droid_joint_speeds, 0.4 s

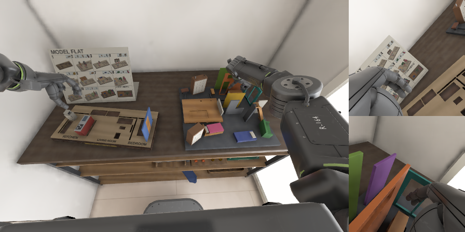R joints 85 28 -110 38 64 -70 117, 696 -407 100, 26 0 -97, 1 -100 0, 81, tips 13 -11 103, 20 89 104, 6 89 105, -9 34 56, -18 33 50. L joints 131 85 -114 127 83 -70 35, 442 310 293, 0 0 -100, -99 17 0, 48, tips 12 -9 104, 20 -69 106, 5 -70 105, -8 -34 56, -18 -32 50. Torso joints 702. Base. Camera 129 -4 585, 61 -4 -79, -6 -100 0

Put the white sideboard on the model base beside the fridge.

[-0.03, -0.02, 0.00, -0.03, 0.00, 0.02, 0.00, 0.01, 0.000, 0.000, 0.000, 0.000, 0.000, 0.000, 0.000, 0.000, 0.000, 0.000, 0.000, 0.000, 0.000, 0.000, 0.000, 0.00, 0.00, 0.00, 0.00, 0.00, 0.00, 0.00, 0.40, 0.000, 0.000, 0.000, 0.000, 0.000, 0.000, 0.000, 0.000, 0.000, 0.000, 0.000, 0.000, 0.000, 0.000, 0.000, 0.000, 0.000, 0.000, 0.000]
